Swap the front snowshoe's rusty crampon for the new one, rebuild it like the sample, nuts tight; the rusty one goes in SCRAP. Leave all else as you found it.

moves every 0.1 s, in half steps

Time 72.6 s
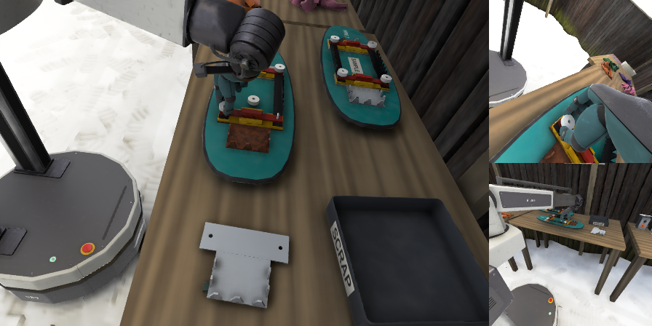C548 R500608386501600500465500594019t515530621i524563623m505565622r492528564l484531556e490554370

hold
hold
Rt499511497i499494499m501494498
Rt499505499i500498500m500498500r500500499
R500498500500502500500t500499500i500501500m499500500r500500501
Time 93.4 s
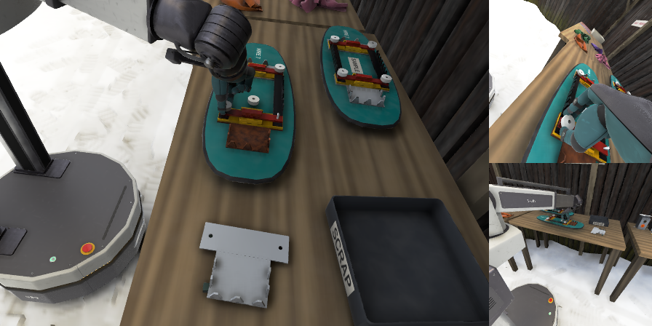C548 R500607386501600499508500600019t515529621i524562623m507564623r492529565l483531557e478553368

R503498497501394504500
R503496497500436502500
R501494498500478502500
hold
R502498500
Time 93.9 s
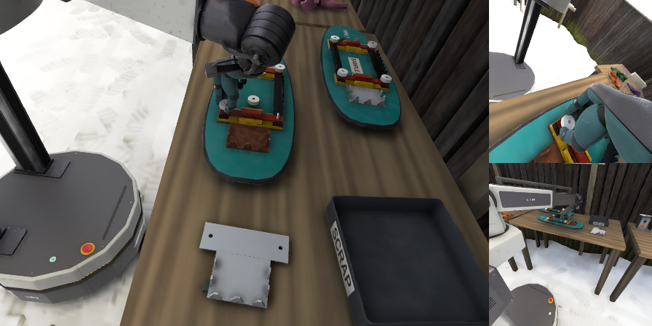C548 R500607386500600500459500591019t515529621i524562623m507564623r492529565l483531557e492553371

hold
hold
R502484500
R502470501500506500500
R509472510500530500500
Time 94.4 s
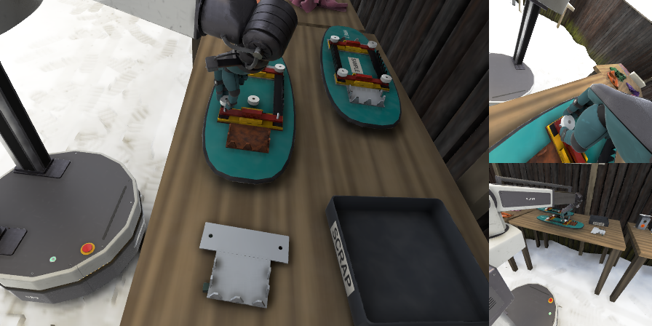C548 R500603386500600500461500592019t515529621i524561623m507564623r492529565l483531557e492550371

R517478521500558500500
R523488527500574500500
R524498529502582500500
R524502529502584500500
R524500529500584500500
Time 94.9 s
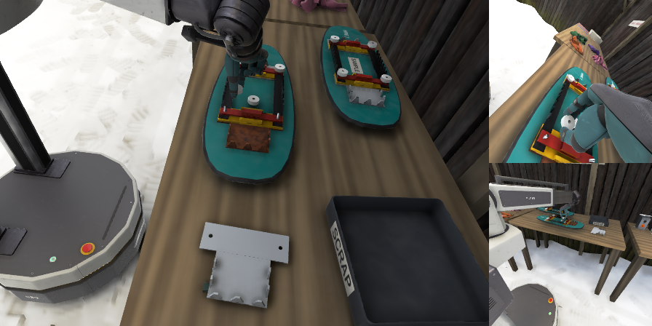C548 R506600393499600500527500596019t514529621i524561623m507564623r492529565l483531557e479547374

R524500531500584500500
R524502533500584498500
R526502531500584498500t502513497r500500498
R526500531500584498500
R526500531500586498500
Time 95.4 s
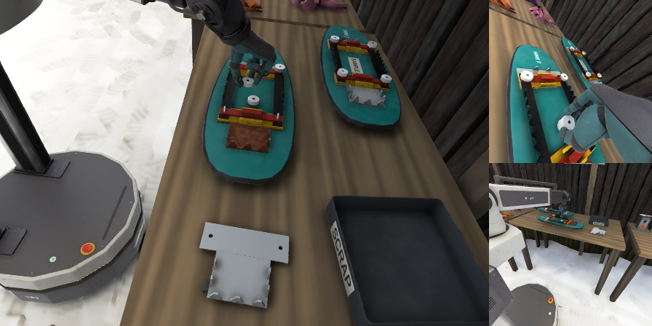C548 R512600401499600501584501554019t515528622i524561623m507564623r492529565l483531557e467547391

R524504531500584498500
R521518526498572499500
R517532521498554499500t501514495
R511544512500530498500
R505548503
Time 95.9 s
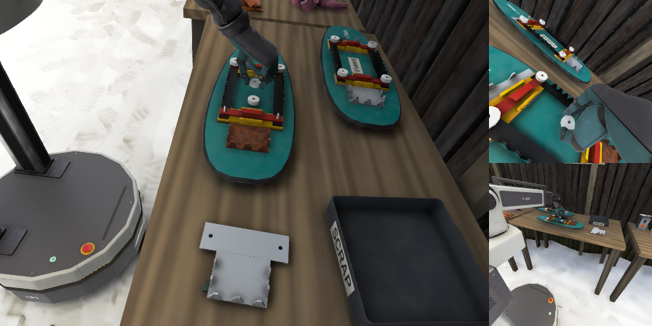C548 R517606408500600501600500492019t515528622i524561623m507564623r492529565l483531557e465552409

R501536498498502500500
R500522498
R500510500500500500500
hold
hold
Rt500511497i499497499m499494498
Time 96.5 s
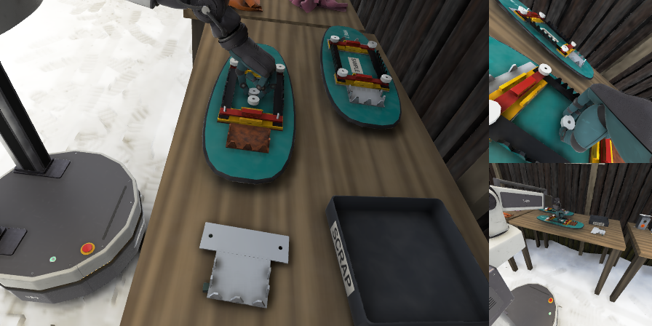C548 R517612408500600501600500491019t515528622i524561623m507564623r492529565l483531557e465557410

Rt500504499i500499500m500498499r500500499l501500500
Rt500499500i500501500m500501500r500500501l501500500
Rr499500500l500500501
Rt500499500i500501500m500501500r500500499l500500501
Ri500501500r500500499
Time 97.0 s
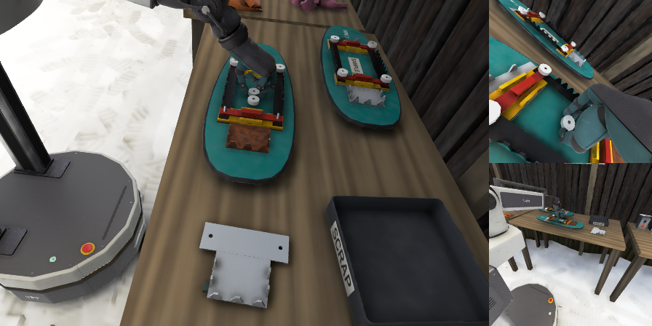C548 R517612408500600501600500491023t515526622i524563623m506565623r492529565l483531557e465557410

Rt500497500i500503500m500503500
Rt500494500i500508500m500506500r500500503l500500503
Rt500496500i500508500r499501506l500500505
Ri500506500l500499507
Rt500501500l500501508
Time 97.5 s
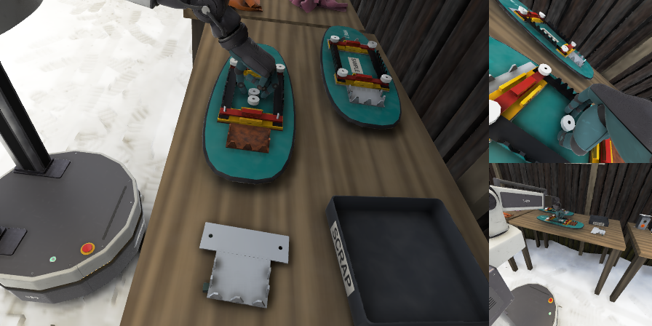C548 R517612408500600501600500491034t515522622i524571623m506571623r492529570l482530562e465557410

Rr500501503
Rr500501503l500501504
Rr500501503
R501498498r500501503l500501502
R501486498r500501503l500501502
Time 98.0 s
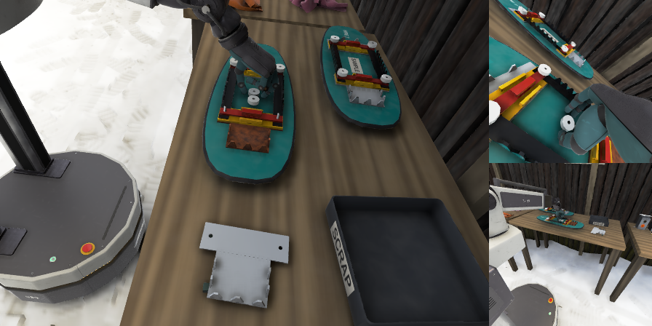C548 R517611408500600501600500491034t515523622i524572623m506572623r491531577l482531568e465556409

R500470500500502500500l500501502
R496458507500518500500l500501503
R492452516500540500500
R488470528500560502500
R486490534500574502500
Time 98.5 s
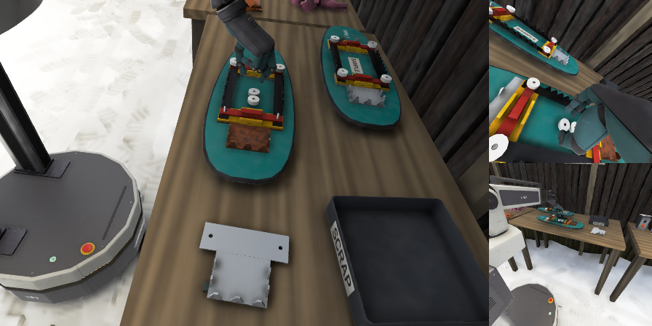C548 R515602412500600501593501464034t515523622i524572623m506572623r491532578l482532571e464548419

R486498536498580500500
R486500536498582500500
R484500537498584500500
R484500537500582502500
R484502537500582502500
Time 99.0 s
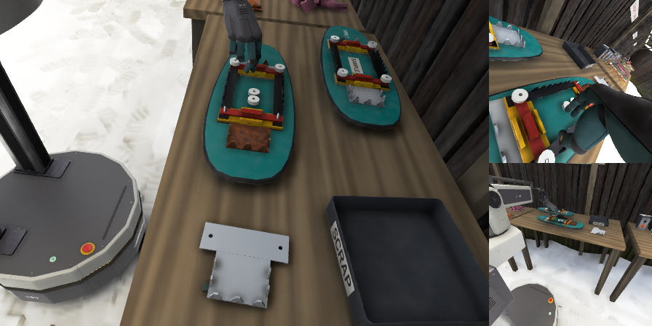C548 R511602422501600501541501409034t515523622i524572623m506572623r491532579l482532571e471548441

R484502537500582502500
R484500537501582504500
R486500536501580504500
R488502534501576504500
R489502529501568504500
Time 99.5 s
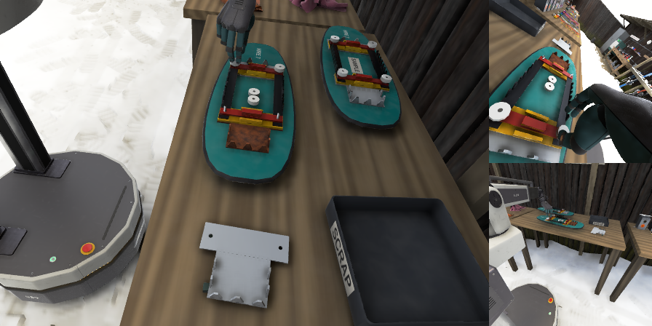C548 R506602433501600500461501408034t515523622i524572623m506572623r491532579l482532571e487548454

R491504521500548502500
R495508512500528502500
hold
hold
hold
